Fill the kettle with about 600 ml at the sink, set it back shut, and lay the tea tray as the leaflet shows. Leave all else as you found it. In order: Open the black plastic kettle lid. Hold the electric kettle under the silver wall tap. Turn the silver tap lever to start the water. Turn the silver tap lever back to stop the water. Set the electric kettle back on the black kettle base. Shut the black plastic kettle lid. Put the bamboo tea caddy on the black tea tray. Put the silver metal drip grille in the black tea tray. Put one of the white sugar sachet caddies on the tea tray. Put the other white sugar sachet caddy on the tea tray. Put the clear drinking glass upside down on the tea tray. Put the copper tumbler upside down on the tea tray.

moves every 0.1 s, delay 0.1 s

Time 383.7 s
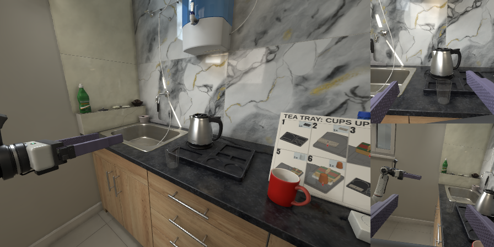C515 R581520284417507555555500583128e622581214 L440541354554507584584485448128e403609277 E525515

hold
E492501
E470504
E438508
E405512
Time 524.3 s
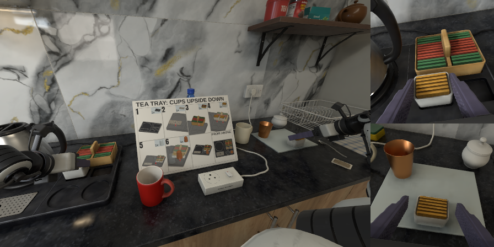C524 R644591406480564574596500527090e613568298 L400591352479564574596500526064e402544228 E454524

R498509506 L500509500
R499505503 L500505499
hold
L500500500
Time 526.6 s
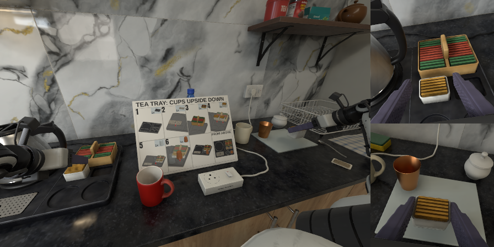C524 R635577405477565573595500530064e614565298 L401579344479564574596500526078e398536221 E454524

R453472489501493500500e500509496 L489479464500498500500
R452472489500492501500 L481490457500497500503
R452473488500492501500 L477495453500497499500
R451473488500492501500 L475497451500497499505e485498452
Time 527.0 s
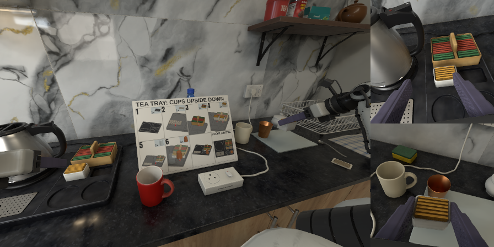C524 R615565400470564570592500540064e615566296 L395572326477563574595500530078e390533204 E454524

R451475488500492500500 L475497451499497500500
R450477488500493500500 L476496451499496500511
R450479487500493501500e498498505 L479492451500492500500
R450481486500493501500e496500508 L481489450500488500506
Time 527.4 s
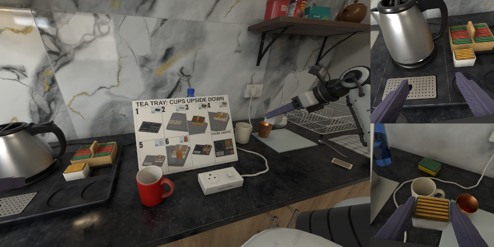C524 R593554395463564567587499549064e615565298 L384569305471563572593500537089e386533183 E454524

R449485486500494500500 L481494451499486499500
R448487486500494500500 L480503455499486499503
R447489486500494501500 L482511466499488499500
R448491485500494501500e496496510 L486513479498492500500
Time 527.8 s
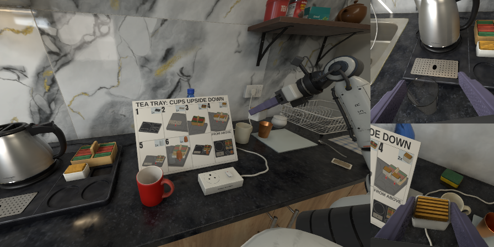C524 R567548388456564563582500557064e614564301 L376570285457564564583499556098e387534169 E454524

R448494485500495500500e495496511 L493509490498496500500
R447495485500496500500e495493512 L497504497
R447497485500495501500e495491512
R448498484500495501500e494490513
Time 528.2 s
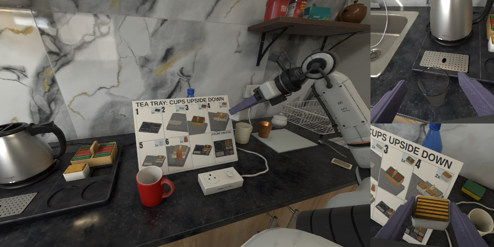C524 R546547382453564560579499562064e611561306 L375572283456564563582500557098e387535168 E454524

R448498484500496500500
R447498484500496500500
R447498484500495501500
R448497485500495501500
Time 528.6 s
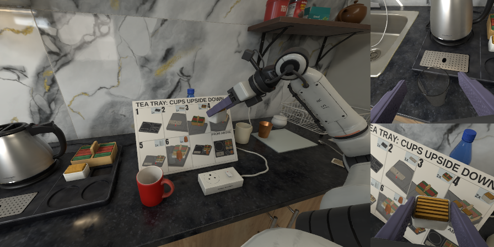C524 R520546374449564557574500567064e608554313 L375572283456564562582500557098e387534168 E454524

R448497485500496500500
R447498484500496500500
R447498484500496500500
R448497484500496501500
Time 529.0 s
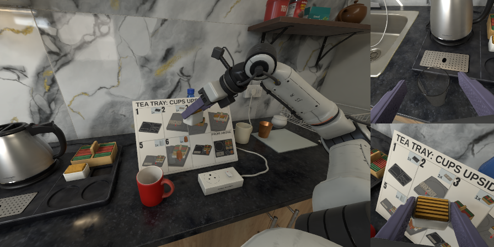C524 R500545368446565554571500571064e598544324 L375572283456564562582500557098e387534168 E454524

R448497484500495501500
R448498484501495500500e467476520
R448498484501496500500e464477519
R448496484501496501500e460479517
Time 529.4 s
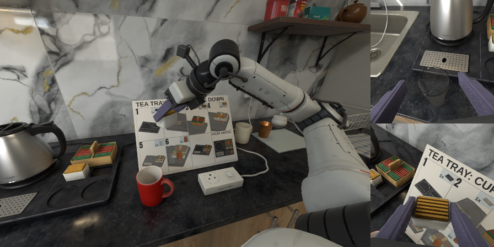C524 R477544361443564551566499575064e582534334 L375572283456564562582500557098e387534168 E454524

R448500484500497501500e457481515
R448501484500498501500e456481512
R449505483500500501500e452483509
R451510483500504500500e449483506
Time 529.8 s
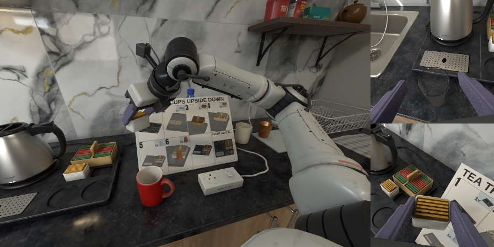C524 R454546353441565549564500577064e562525340 L375572283456564562582500557098e387534168 E454524

R455517483501508500500
R459522483501512501500
R467527484500515501500
R475530486500517500500
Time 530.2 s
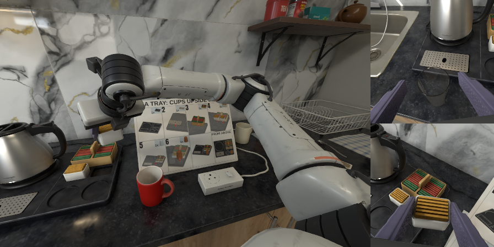C524 R436555346451565558576500564064e536521339 L375572283456564562582500557098e387534168 E454524

R481530487500518501500
R485530488500519501500
R487530488500518500500
R487528489500517500500
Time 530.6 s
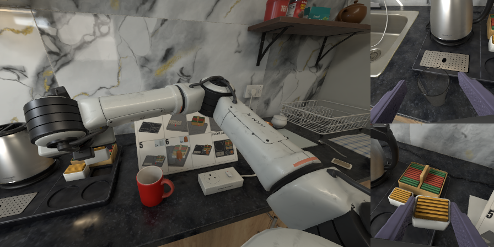C524 R428571340471565571593500538064e513523333 L375572283456564562582500557098e387534168 E454524

R490522491500513500500
R493516493500509500500
R497508497500505500500
hold
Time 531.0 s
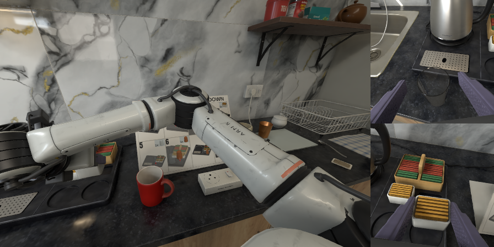C524 R425576338481564574597500526064e502526328 L375572283456564563582500557098e387534168 E454524

hold
hold
hold
R497502510e502499501
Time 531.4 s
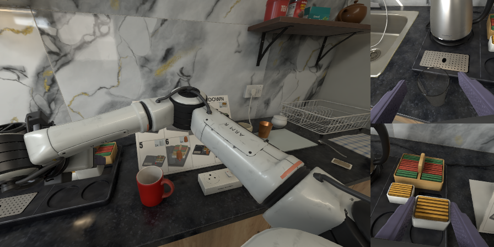C524 R425576338480565574597500526064e502526328 L375572283456564563582500557098e387535168 E454524

R494506521e504501503
R491508528501500501500
R490509530501500501500 L500501500
R491511529 L498507503
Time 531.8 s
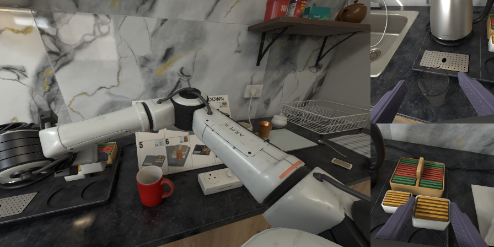C524 R421580351481564574597500525064e503528329 L374572283456564563582500557098e387535168 E454524

R493514525 L496514506e499502505
R496518515 L495518509e499502508
R499520505 L495519510
R500519501 L494519509
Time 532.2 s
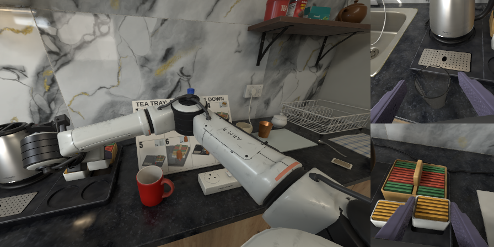C524 R419587356480564574597500526064e503533330 L372579287456565562582500557098e386536171 E454524

R499516500 L494516507
R500513499 L496513506
R500510499 L497510506
L498506503
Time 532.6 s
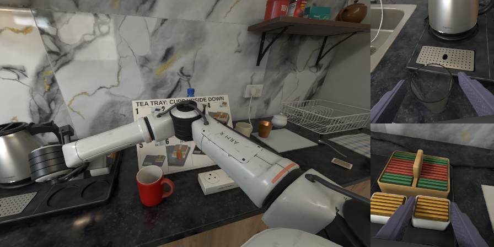C524 R419593356480564574597500526064e503536330 L370585290456565562582500557098e385539174 E454524

R500502500
hold
R500500500500500500510 L500499500501500500460
R500500500500500500507 L500499500501500500460
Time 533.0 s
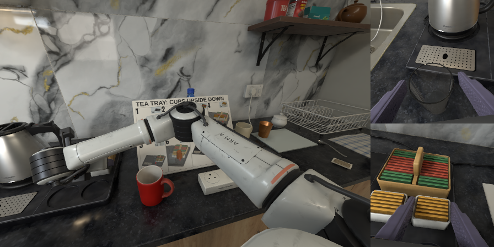C524 R419593356480564574597500526064e502536330 L370586290456564563582500557098e385539174 E454524

L500500500500500500460
hold
L500500500500500500460
L500500500500500500460
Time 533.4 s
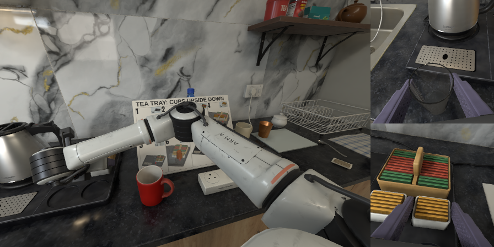C524 R419593356480564574597500526071e502536330 L370586290456564563582500557069e385539174 E454524

L500500500500500500490
L500500500500500500490
L500500500500500500490
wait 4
L500488500
R501498500 L500476501
R502489496 L503469502501498497500
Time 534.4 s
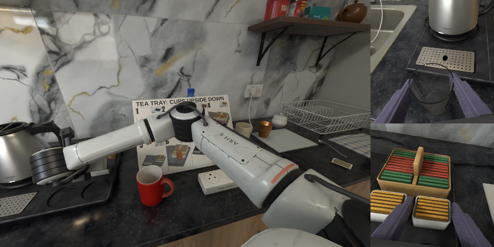C524 R419593356480564574597500526071e503536330 L370581290456564563582500557069e386537174 E454524

R502479492 L506469503503496493500
R503473488 L509478505504495489500e501489504
R504469486 L512489507506494486500
R505468482498501501500 L513494507506493485500
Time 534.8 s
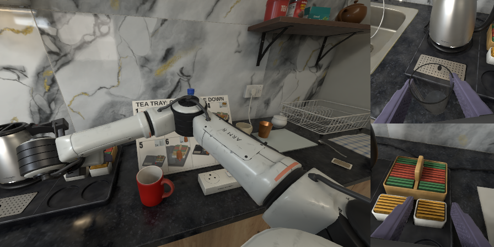C524 R421583351480564574597500526071e503530330 L374572292462567564576483563069e386534176 E454524

R505468480496501503503 L512495506506493485500
R504476483492501507500 L512495507506493485500
R502487487488501510504 L513495507506493485500
R501492490486501511500 L513494508506493485500
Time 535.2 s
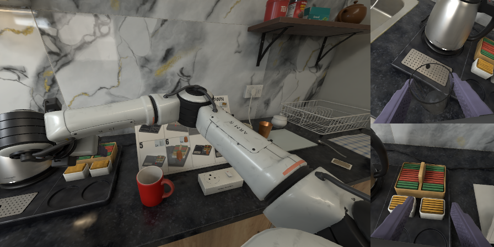C524 R422572344474570567596513524071e508526331 L379570295471569566562461568069e386535178 E454524

R501493489485501511506 L512494507506493485500
R501492489485502511500e519501510 L512494507506493485500
R501492489486502512500e519501509 L512494507506493485500
R501492489486501512500 L512494507506493485500
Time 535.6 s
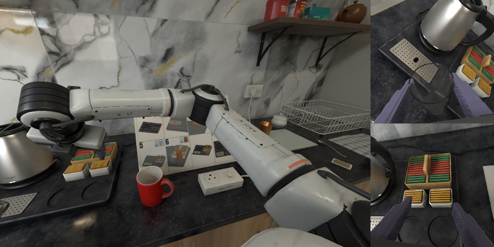C524 R423568338461578549592537515077e516527336 L385567299481569570541441569069e386536179 E454524

R501492489486501511504 L513494507506493485500e500501502
R501492490486501511500 L513493508506493485500e500500502
R501492489486501511500 L512493507505494485500e500500502
R501491489486501511500 L512493507506494485500
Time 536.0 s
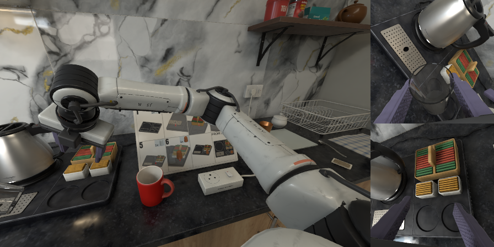C524 R423564334448579533584554504081e524530339 L391564302489566574518428567069e385536180 E454524

R500490489486501511503 L512494507506493485500
R500490489486501512500 L512494507506493485500
R501490489486501512500 L512493508506493485500
R501490490486501511500 L512493508506493485500
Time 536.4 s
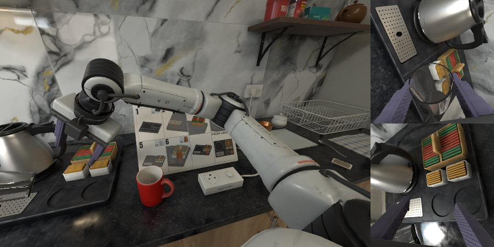C524 R424560329436574520574566491084e532535342 L396562305495562579496421561069e385538180 E454524

R501490490486501511504 L512493507506493485500
R501490490485501512500 L512493507506493485500
R501489490485501512500 L512493507506494485500
R501488489486501511500 L511493507506494485500
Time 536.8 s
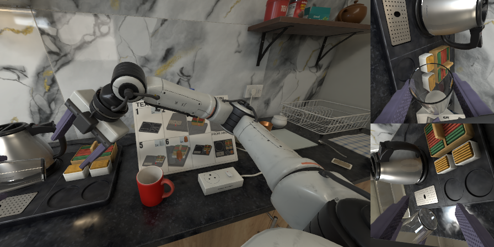C524 R424555325424565506561575474088e541541344 L401559308500555584472420553069e385541181 E454524

R500489489486501511504 L510493507505494486500
R496492490487501511500 L508494505504495489500
R491497491488501510500 L506496504503497493500
R482504493492500506500e495508500 L503498502502498496500
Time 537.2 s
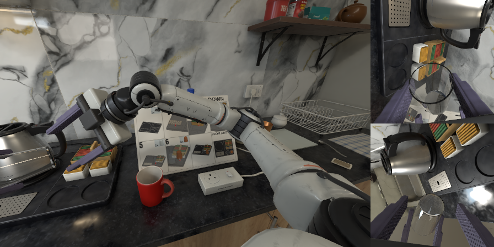C524 R422552320414552496548577458092e545547344 L404557311502550587455423545069e385542182 E454524

R476511496497500503500
R476513498
R481512498
R489506499
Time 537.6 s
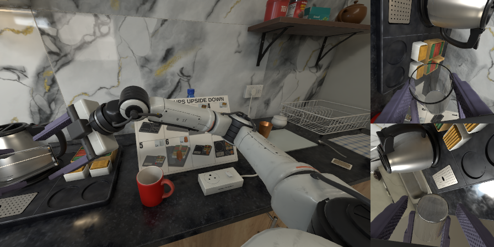C524 R412557319413549494547577456092e539549344 L405557311502549587454423544069e385543182 E454524

hold
hold
R501500500500500500460
R500500500500500500460
R500500500500500500460
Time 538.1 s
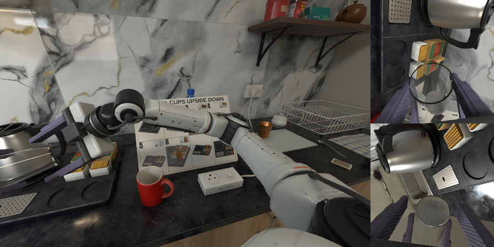C524 R412558319413549494546577456092e538550344 L405557311502549587454423544069e385543182 E454524

R500500500500500500460
R500500500500500500460
R500499501500500500490
R500499501500500500490
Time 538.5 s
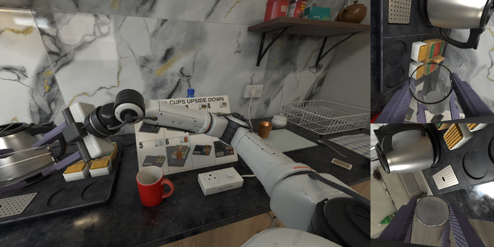C524 R412558319413549494547577456058e538550344 L404557311502549587454423544069e385543182 E454524

R500499500500500500490
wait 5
L500500499500500500527
hold
hold
hold
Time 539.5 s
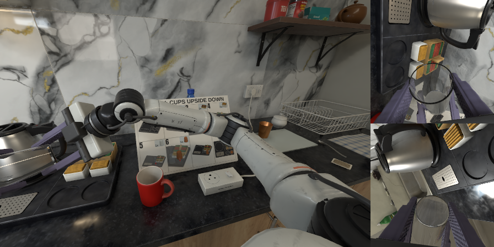C524 R411558319413550494547576456058e538550344 L405557311502549587453423544084e385543182 E454524

L500500500
hold
L498498495
L493495484
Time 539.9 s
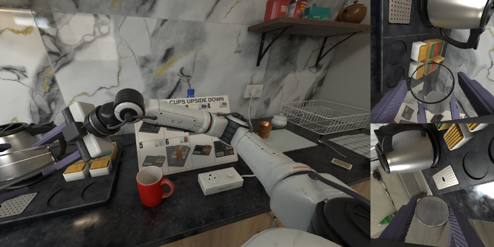C524 R411558319413550494547576456058e538550344 L404557310502549587453423544096e385543181 E454524

L488492473e501497471
L486490466500501501500e503496466
R501500500502499500500 L486490467499503505500
R501501500506497499500 L488492471498506510500
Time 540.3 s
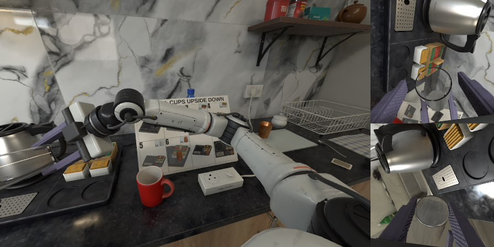C524 R412558319413550494547577456058e538550344 L399553298501549587455423544096e386542167 E454524

R502501500509495498500 L491494477497508514500
R503502500513494497500 L493496481497508516500
R504502500515493497500 L495496484497508516500
R503502499515492497500 L494497485497508516500
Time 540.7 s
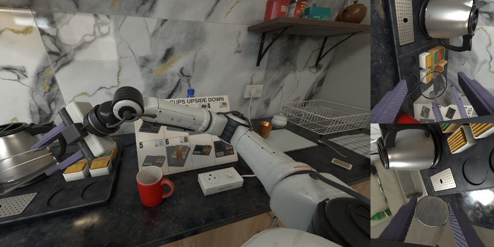C524 R413559319416554496553581473058e537547344 L395551288500553585478417551096e387541160 E454524

R503502499516491496500 L494497485497509516500
R503502500516491496500 L494497485497509516500
R504502500516492497500 L494496485497508516497
R504502500516492497500 L495497485497508516497
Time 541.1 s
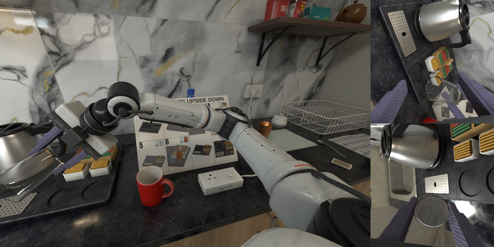C524 R414560319419559498559581501058e535544344 L393549282498556583506417556096e389540156 E454524

R504503500515492496500 L494497485497509516497
R503502500515492496500 L494497485497509516500
R503502500516491497500e499490499 L494496485497508516500
R503502500516491497500 L494496485497508516500
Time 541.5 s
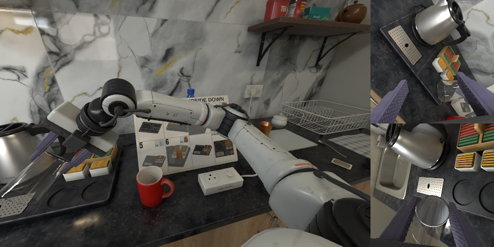C524 R416561319423564504562572531058e534540343 L390547274494559581536426557093e390540152 E454524

R504501501515492497500 L494497485497508516500
R503501500515492496500 L494496485498509516500
R503502500516492496500 L494496485498509516500
R503502500516492497500 L494497485497508516500
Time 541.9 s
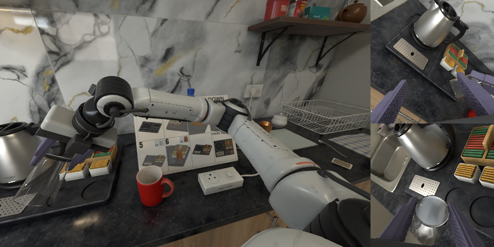C524 R417561319426566509560561552058e533537343 L387546268490560580558438553093e392540147 E454524

R504502501516492497500 L494497485497508516500
R504501501516492496500 L494496485497508516500
R503501500515492496500 L494496485497508516500
R503501500515491496500 L494496485497509516500
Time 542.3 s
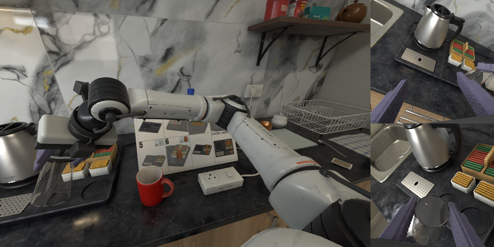C524 R418562319428567517555542572058e532535342 L385544262485560579577458547093e395540142 E454524

R503501501516491497500 L493496485497509516500
R503501500516492497500 L494496485497508516500
R503501500515492496500 L494496485497508516500
R503501501515492496500 L494496486497508516500
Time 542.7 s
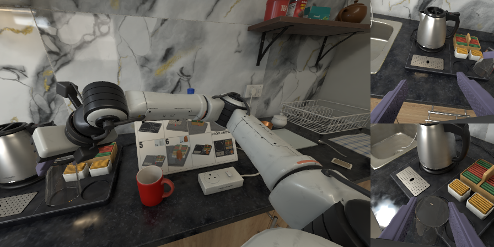C524 R420563319429566523546519587058e531532342 L382542255480559578591481537093e398541137 E454524

R502501500513493497500e500493499 L495497488498507513500
R502501500510495498500 L496497491499505510500
R501500500506497499500 L498498494499503506500
hold
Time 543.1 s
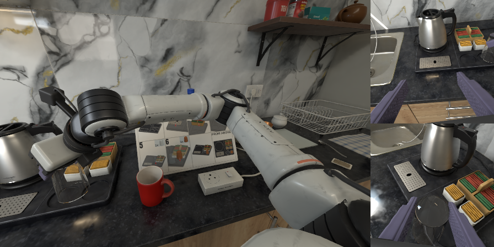C524 R421564320429564529538501593058e531531341 L380541250477557579596500529093e400542133 E454524

hold
R500499500500500500500 L500500500500500500500
hold
R495500502
R487502505
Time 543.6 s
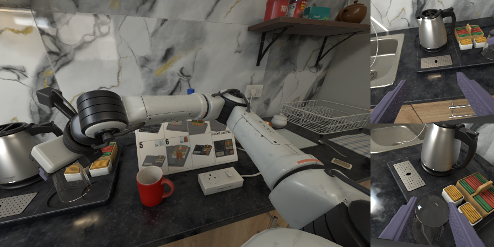C524 R420564320429564529538501593058e530531341 L380541250477557579596500528093e400542133 E454524

R479505508
R474505510
R473505511
R472505511
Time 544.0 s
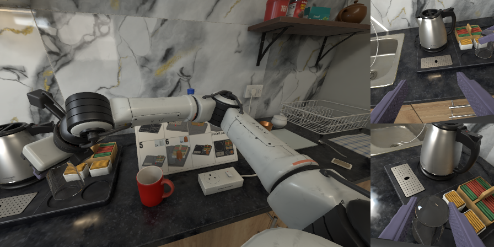C524 R411566324429565529538501593058e523533340 L380541250477557579596500528093e400542133 E454524

R475508510e484503495
R481513508
R488516505
R495518502
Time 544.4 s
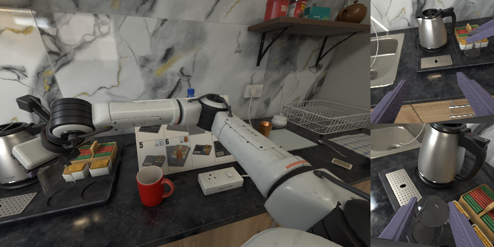C524 R401571328429564529538500593058e517535338 L380541250477557579596500528093e400542133 E454524

R499517501
R501515500
R500511501
R499507503
